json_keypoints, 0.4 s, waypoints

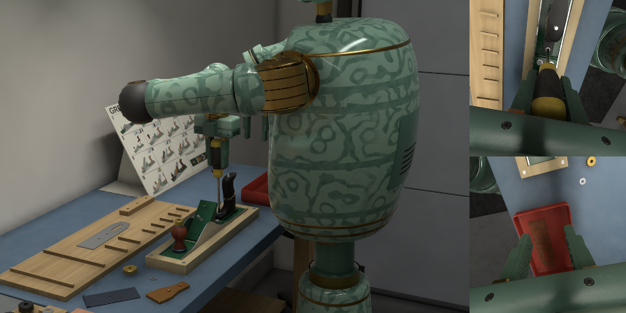R 338 -207 1092, 1 1 -100, 100 -1 1, 42. L 352 -2 1073, -1 -1 -100, -100 5 1, 29. Base. Camera -441 1504 1616, 42 -86 -30, -90 -44 0
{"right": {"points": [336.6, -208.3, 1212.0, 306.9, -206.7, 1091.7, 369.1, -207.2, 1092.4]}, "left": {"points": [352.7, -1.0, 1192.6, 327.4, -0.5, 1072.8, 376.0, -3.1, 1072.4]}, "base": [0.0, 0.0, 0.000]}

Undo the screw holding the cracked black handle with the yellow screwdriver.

{"right": {"points": [337.5, -211.1, 1211.5, 307.7, -207.6, 1091.3, 369.9, -208.1, 1091.9]}, "left": {"points": [350.9, -2.6, 1190.4, 338.6, -18.5, 1070.5, 362.6, 12.1, 1070.3]}, "base": [0.0, 0.4, 0.000]}
